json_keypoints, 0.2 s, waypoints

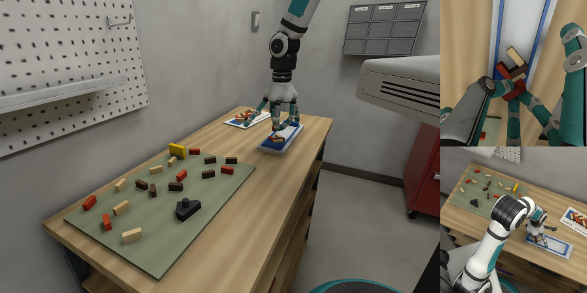R 437 253 906, -1 1 -100, -100 -8 1, 10, tips 0 -13 147, 94 -30 143, 7 11 146, -8 11 147, -102 -33 139. Base. Camera -266 585 1207, 88 -16 -45, -20 -98 -3
{"arm": {"points": [438.1, 251.9, 1026.4, 451.9, 254.1, 906.3, 421.6, 251.8, 906.6], "thumb": [0.0, -12.6, 146.6], "index": [93.6, -30.4, 142.8], "middle": [7.4, 11.1, 146.1], "ring": [-7.7, 11.1, 146.7], "little": [-101.6, -33.2, 138.8]}, "base": [0.0, 0.0, 0.000]}

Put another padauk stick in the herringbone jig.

{"arm": {"points": [472.8, 215.8, 1017.4, 482.4, 216.3, 897.4, 462.4, 215.2, 897.4], "thumb": [0.0, -6.1, 143.2], "index": [93.7, -30.5, 142.7], "middle": [5.6, 6.5, 144.5], "ring": [-6.4, 6.4, 144.4], "little": [-101.6, -33.1, 138.9]}, "base": [-0.1, 0.2, 0.000]}
